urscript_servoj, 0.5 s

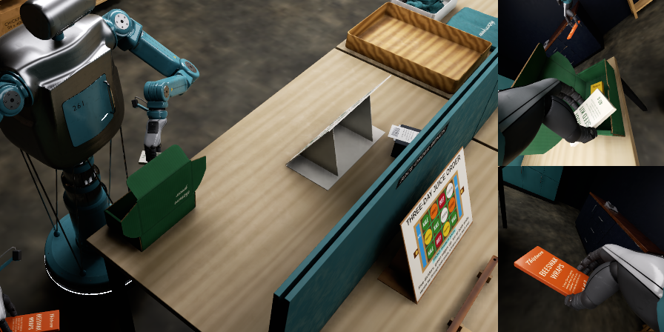R joints 26 90 -40 82 67 -37 58, 448 -652 955, 15 12 -98, 68 -73 1, 53, tips 14 12 124, 22 78 126, 4 80 125. L joints 45 29 -55 128 43 -82 9, 373 32 965, 10 5 -99, -44 90 0, 50, tips 15 -14 124, 22 -79 125, 4 -79 125. Torso joints 347. Base. Camera 1297 -975 2300, -34 61 -71, 85 53 4
servoj([0.4471, 1.5624, -0.6961, 1.4246, 1.1692, -0.6407, 1.0111]) # right
rq_move(116) # right
set_thumb([0.014, 0.012, 0.124]) # right
set_index([0.022, 0.078, 0.126]) # right
set_middle([0.004, 0.080, 0.125]) # right
servoj([0.7862, 0.5066, -0.9614, 2.2417, 0.7571, -1.4370, 0.1543]) # left
rq_move(121) # left
set_thumb([0.015, -0.014, 0.124]) # left
set_index([0.022, -0.079, 0.125]) # left
set_middle([0.004, -0.079, 0.125]) # left
set_torso([0.347])
set_base([0.000, 0.000, 0.0000])

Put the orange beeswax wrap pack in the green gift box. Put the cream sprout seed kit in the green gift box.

servoj([0.4503, 1.5576, -0.6930, 1.4232, 1.1641, -0.6494, 1.0097]) # right
rq_move(154) # right
set_thumb([0.015, 0.026, 0.123]) # right
set_index([0.021, 0.068, 0.124]) # right
set_middle([0.004, 0.076, 0.124]) # right
servoj([0.7857, 0.5079, -0.9598, 2.2402, 0.7589, -1.4339, 0.1523]) # left
rq_move(161) # left
set_thumb([0.015, -0.027, 0.123]) # left
set_index([0.021, -0.070, 0.125]) # left
set_middle([0.004, -0.073, 0.124]) # left
set_base([-0.043, -0.021, -0.1283])
